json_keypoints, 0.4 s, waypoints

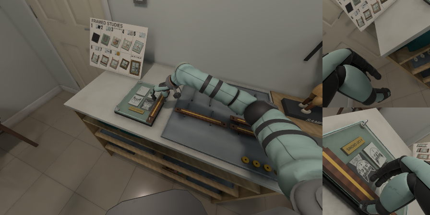R 565 -104 60, 0 1 -100, 55 84 1, 36, tips 13 15 104, 20 63 106, 5 63 105. L 436 443 177, 0 0 -100, -97 25 0, 11, tips 13 -23 104, 13 -56 105, 6 -36 62. Base. Head -12 42. Camera 141 -15 513, 63 -15 -76, -20 -98 3
{"right": {"points": [565.1, -105.1, 180.5, 549.9, -127.1, 60.2, 580.6, -80.4, 60.8], "thumb": [12.9, 14.8, 104.4], "index": [19.8, 63.5, 105.8], "middle": [5.1, 63.0, 105.3]}, "left": {"points": [436.0, 443.9, 296.8, 421.7, 447.2, 176.8, 451.2, 439.6, 176.9], "thumb": [12.6, -23.0, 104.3], "index": [12.6, -55.9, 105.0], "middle": [5.7, -36.4, 62.1]}, "base": [0.0, 0.0, 0.000], "head": [-0.201, 0.742]}

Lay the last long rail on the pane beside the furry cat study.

{"right": {"points": [564.9, -105.0, 212.3, 549.3, -127.0, 92.0, 580.7, -80.2, 92.6], "thumb": [13.0, 15.0, 104.5], "index": [19.7, 64.3, 105.8], "middle": [5.1, 63.6, 105.3]}, "left": {"points": [436.1, 444.0, 296.7, 421.9, 447.4, 176.7, 451.2, 439.8, 176.8], "thumb": [12.7, -23.3, 103.9], "middle": [5.7, -36.4, 62.2]}}
